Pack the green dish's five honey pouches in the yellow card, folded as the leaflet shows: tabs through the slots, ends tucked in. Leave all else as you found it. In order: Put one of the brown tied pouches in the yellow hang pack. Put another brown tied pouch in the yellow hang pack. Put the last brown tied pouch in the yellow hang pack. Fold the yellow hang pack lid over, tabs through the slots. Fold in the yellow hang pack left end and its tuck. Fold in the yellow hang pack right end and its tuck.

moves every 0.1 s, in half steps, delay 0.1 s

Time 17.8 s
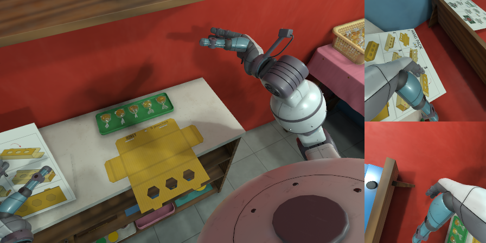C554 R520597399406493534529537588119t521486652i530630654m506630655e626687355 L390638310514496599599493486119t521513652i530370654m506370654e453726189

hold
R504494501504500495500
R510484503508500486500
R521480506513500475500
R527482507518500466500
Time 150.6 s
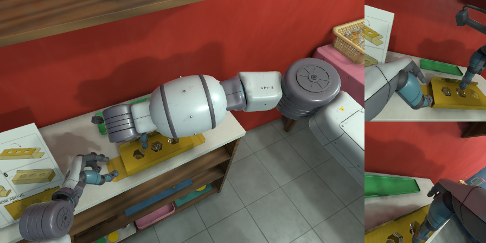C554 R473662360508599508538490592084t522486652i522628653m509554593e572596342 L437669327555571545563500423026t521474653i522410655m509446593e445685181

hold
hold
R500500500
Rt500498500i500504499m500500502
Rt500490496i502513494m499507518
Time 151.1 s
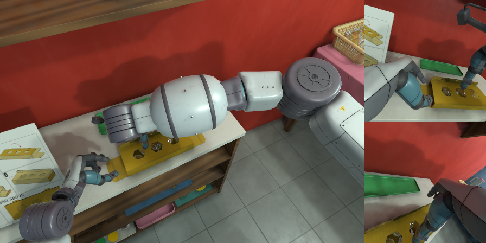C554 R473661360508599508538490592085t522486652i522629653m509554593e572595342 L437669327555571545563500423026t521474653i522410655m509446593e445685181

Rt499480490i505523487m497538542
Rt502475483i507525481m497578540
Rt500480483i506516486m499587517
Rt501489489i504510490m500560499
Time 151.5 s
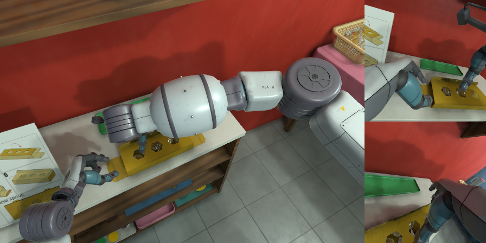C554 R473661360508599508538490592119t523460636i528655635m505628640e572595342 L437669327555571545563500423026t521474653i522410655m509446593e445685181

Rt497495494m501525494
Rt499498498m500514495
Rt500500499i500499501m500506498
R501504498498490506500t501505503i500495505m500499504 L502498504506508509500
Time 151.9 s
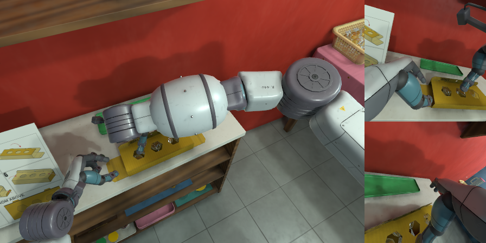C554 R473661360508599508538490592119t521456630i530660631m506658633e572595342 L437669327555571545563500423026t521474653i522410655m509446593e445685181

R502508497495474514500t500507507i500491508m500492508 L506494509513520522500
R505510496491462518500t500510509i500489509m500490509 L508492513517530530500
R505512496489458522500t500511509i500489509m500490509e580508540 L509490514519532534500
R504512495489456522500t500512508i500489508m500489508e584510538 L508492513519532534500
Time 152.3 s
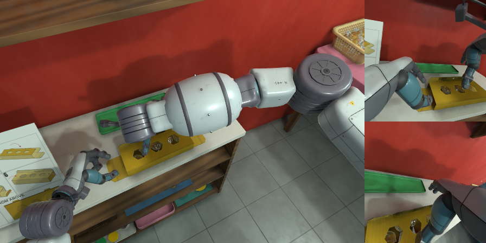C554 R473663359496600503516498599119t521466640i530648642m506647644e584597349 L438668329548576543547519414026t521474653i522410655m509446593e445685182

R502512494489456522500i500489508m500494504 L508492513519532534500
R502512494489458522500t500505503i500495504m500494504 L508492513520532533500
R504514495488458523500t500503502i500496503m500496503 L508494513519532532500
R502516497489460522500t500502501i500498501e581534526 L508498513517530530500
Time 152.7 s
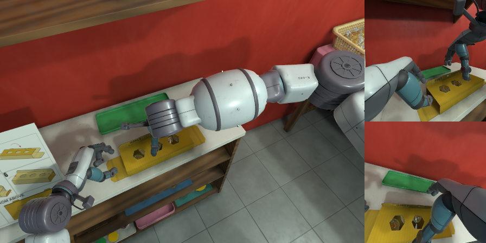C554 R473666357483598492485505599119t522476646i530639649m506639650e600602356 L439667332538581544519540410026t521474653i522410655m509446593e445685185

R502520497490462520500t500501501i500497501e570534520 L508504513517526528500
R501526496491470518500t500503500i500493502m500496501 L509518512513522522500
R501532498492476514500t500497499i500501500m500499500 L510528510508520516500
R501542498496484509500t500503501i500501500 L511538508506516509500
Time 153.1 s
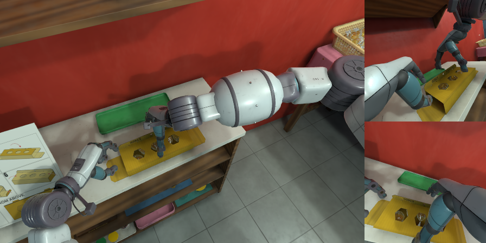C554 R473670356475595481463508592119t521478647i530634651m506635651e612609359 L441670334532583546496549413026t521474653i522410655m509446593e446687189

R500550500496490505500t500510503i500496501m500498500 L510550507502510504500
R500556500498496503500t500502501i500501499m500501499e509530502 L508542506500506500500
R499556502i500503499m500502500e500526500 L503520502
R502542501
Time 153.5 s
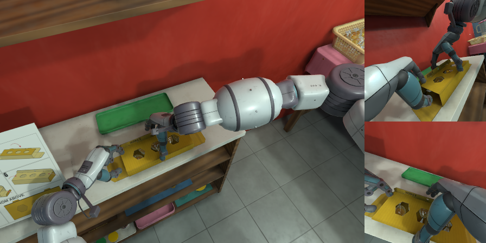C554 R473681356473594479458508590119t521481648i530636650m506636650e613615359 L442677336533583545490550414026t521474653i522410655m509446593e449689190

hold
hold
R500500500
hold
L499504502
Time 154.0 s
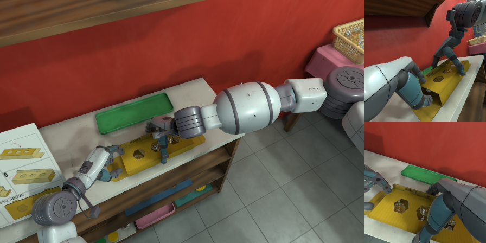C554 R473683356473594479458508591119t521479648i530637650m506638651e614617359 L442677335533583545491550414026t521474653i522410655m509446593e448690190

L499508502
L500512500
L501512498
L500512500
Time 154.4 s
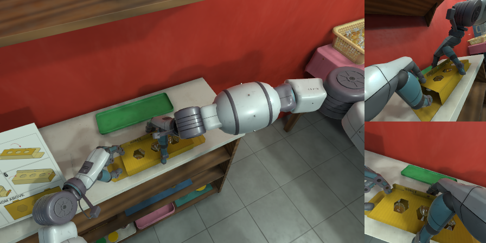C554 R473684356473594479458508591119t521479648i530637650m506638651e613617359 L442679336533583545491550414026t521474653i522410655m509446593e449690189

L500512500
L500512500
L500512500
L500500500
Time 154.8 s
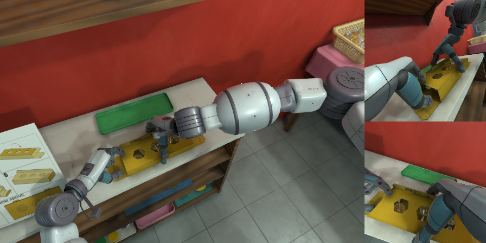C554 R473684356473594479458508591119t521479648i530637650m506638651e613617359 L442681335533583545491550414026t521474653i522409655m509446593e450691189

hold
L500498503
hold
hold
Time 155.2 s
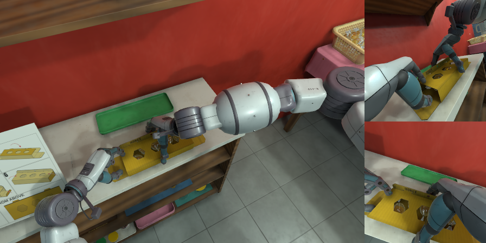C554 R473684356473594479458508591119t521479648i530637650m506638651e613617359 L442680336533583545491550414026t521474653i522410654m509446593e449691189

hold
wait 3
Rt500503502i500495502m500496502 L494474495
Rt500505503i500494503m500494503 L487448488497498498500
Ri500495503m500494503 L483440480488494493500
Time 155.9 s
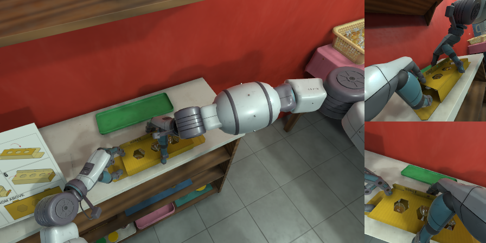C554 R473684356473594479458508591119t521480649i530634651m506635652e613617359 L441677335533583545491550414026t521474653i522410654m509446593e448688189

Rt500500499i500496502m500495502 L489454472480490487500
Ri500495502m500495501 L491468466472486481500
Ri500496501m500495500 L493478457464482475500
Rt500498499m500495500 L495482454461480473500
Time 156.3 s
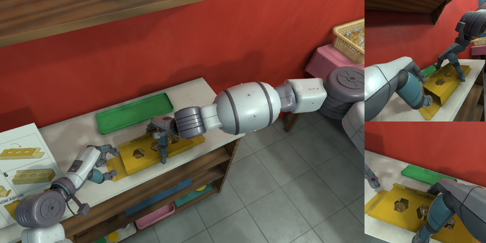C554 R473684356473594479458508591119t521481649i530629654m506629654e613617359 L440669329537585536501539408026t521474653i522410654m509446593e443682187

Ri500496500m500495500 L496486452459480474500
Ri500494500m500495500 L495486454459480474500
Ri500494500m500495500 L494488455461480475500
Ri500494500m500495500 L496492472475488483500
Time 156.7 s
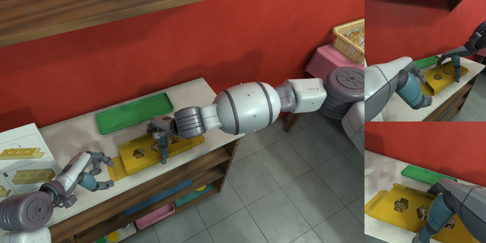C554 R473684356473594479458508591119t521480648i530623654m506623654e613617359 L439666319550584518519509402026t521474653i522410654m509446593e438673183

Ri500494500m500495500
Rt500499500i500494500m500495500 L500500500498500499500
Ri500493500m500495500
Ri500493500m500495500
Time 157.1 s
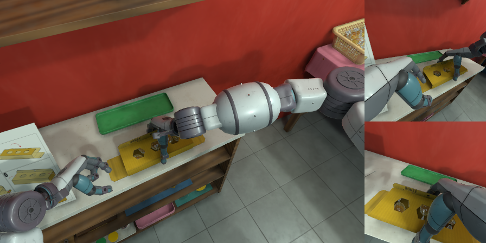C554 R473684356473594479458508591115t521479648i530614654m506615654e613617359 L439665315556582512525497403026t521474653i522410654m509446593e436670182

Ri500493500m500495500
Ri500493500m500495500
Ri500498500m500495500
Rm500495500
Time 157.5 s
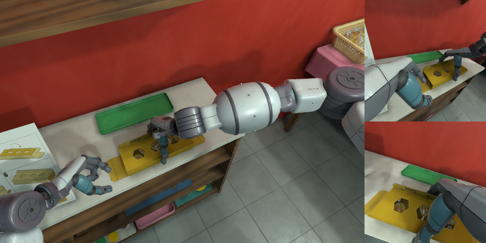C554 R473684356473594479458508591108t521479648i530605654m506609654e613617359 L439664315556582512525497403026t521474653i522410654m509446593e436670182

Rm500495500
Rt500506502i500496500m500499500
Rt500514504i500490500m500497500
Rt500521505i500486499m500495499
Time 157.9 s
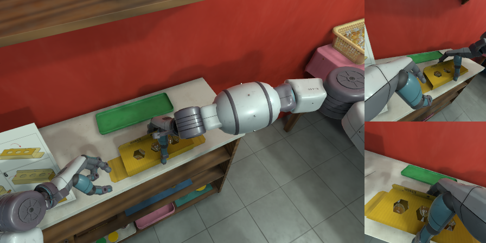C554 R473684356473594479458508591105t521481649i530604654m506607655e613617359 L439664315556582512525497403026t521474653i522410654m509446593e436670182

Rt500519504i500485499m500492499
Rt499516503i500482499m500489498
Rt499515503
hold
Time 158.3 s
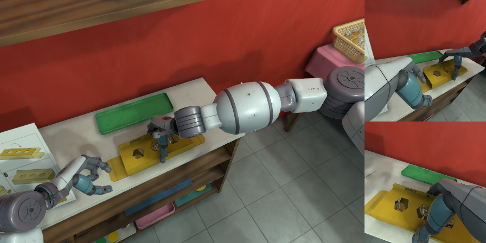C554 R473683356473594478458509590099t522486651i530605654m506608655e614617359 L439664315556582512525497403026t521474653i522410654m509446593e436670182

hold
hold
Rt499518503i499481498m500489499
hold
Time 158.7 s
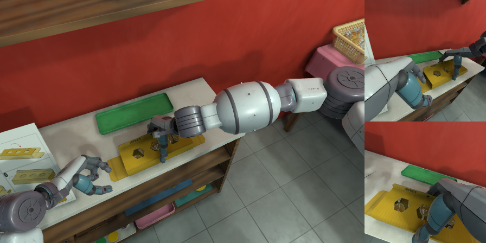C554 R473683356473594478458509590100t522486651i530604655m506607654e614617359 L439664315556582512525497403026t521474653i522410654m509446593e436670182

hold
hold
Rt498518503
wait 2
R500492500 L490516517
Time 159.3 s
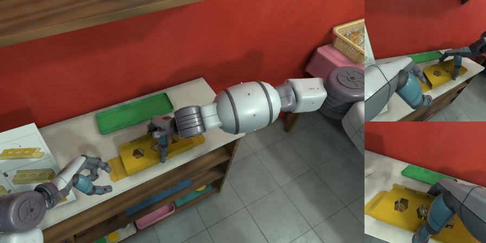C554 R473683356473594478458509590099t522486651i530604655m506607655e614617359 L439664315556582512525497403026t521474653i522410654m509446593e436670182

R500480500 L477530533
R498472499 L473538542
R501472498 L474534538
R512472497 L485522524
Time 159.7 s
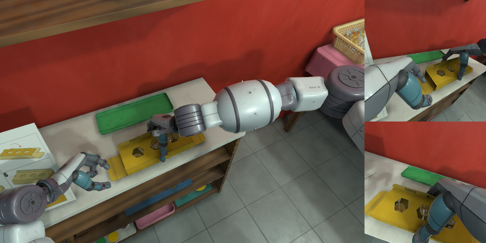C554 R473680356473594479458509591099t521486651i530604655m506607655e614615359 L435670321556582512525497403026t521474653i522410654m509446593e437672190

R528476496
R549486492e544486505
R560496487e554490505
R545500494t498517503
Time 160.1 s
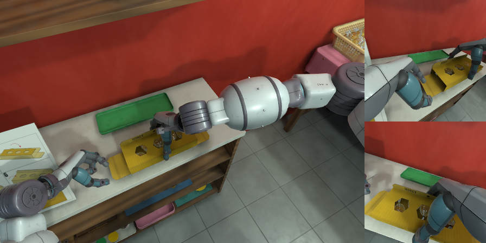C554 R478676355473594479459508591099t521486651i530604655m506607655e619613360 L433672323556582512525497403026t521474653i522410654m509446593e437673191

hold
hold
hold
hold
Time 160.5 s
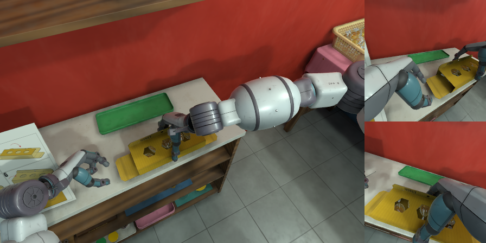C554 R484676354473594479458508591100t521486651i529604655m506607655e624613361 L433672323556582512525497403026t521474653i522410654m509446593e438673190

hold
R503498500 L501498498
L501498498
R500496500
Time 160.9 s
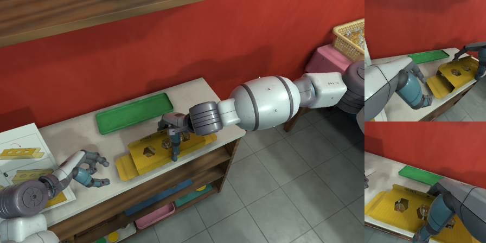C554 R484676354473594479458508591100t521486651i529604655m506607655e624613361 L433672323556582512525497403026t521474653i522410654m509446593e438673190

Rt499516503
R500498500
hold
hold
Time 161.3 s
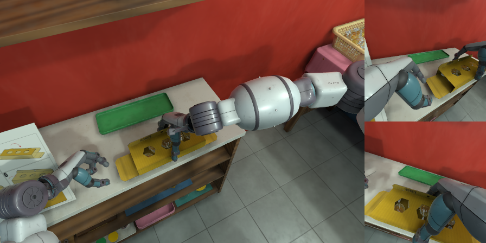C554 R484676354473594479458508591100t521486651i529604655m506607655e624613361 L433672323556582512525497403026t521474653i522410654m509446593e437673190

L500524500
L498550499
L500562500
L502554501
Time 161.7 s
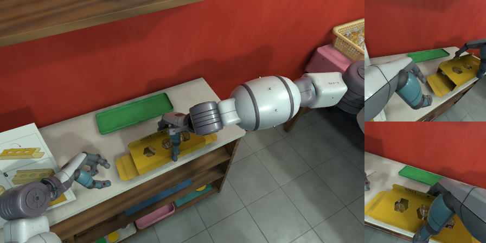C554 R484676354473594479458508591100t521486651i529604655m506607655e624613361 L433677323556582512525497403026t521474653i522410654m509446593e438675189

L511540506
L518526509
Rt499515503 L529512512
R500500500 L532504514
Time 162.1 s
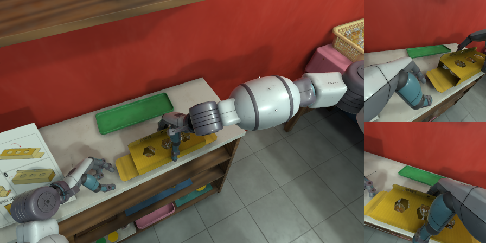C554 R484676354473594479458508591100t521485651i529604655m506607655e624613361 L436686324556582512525497403026t521474653i522410654m509446593e441679189

R500508500 L523504510502502501500
R500516500 L511506506506504502500
R498520499 L508502503514508508500
R498522499 L509492502520510513500
